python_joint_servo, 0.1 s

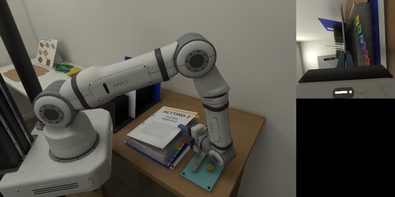R joints 9 68 100 58 88 98, 469 129 75, -38 91 -14, 10 -11 -99, 4. Torso joints 583. Base. Camera 275 -510 609, 8 87 -49, 99 -14 -8
arm.servo_j([0.150, 1.183, 1.747, 1.009, 1.540, 1.707])
arm.gripper.move(0.004)
torso.move(0.583)
base.move(0.000, 0.000, 0.000)

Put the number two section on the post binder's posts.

arm.servo_j([0.150, 1.183, 1.746, 1.009, 1.542, 1.709])
arm.gripper.move(0.031)
